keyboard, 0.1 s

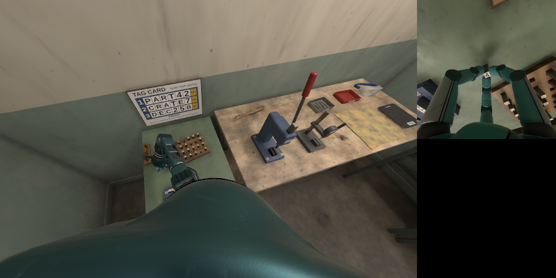R -268 819 330, -3 100 8, 60 -5 80, 11, tips 0 -14 152, 12 7 152, -12 7 152. Base. Camera 858, 0 84 54, 100 0 0

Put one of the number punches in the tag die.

> r4 w1 x11 thumb 0 -1 2 index 2 1 2 middle -1 1 1
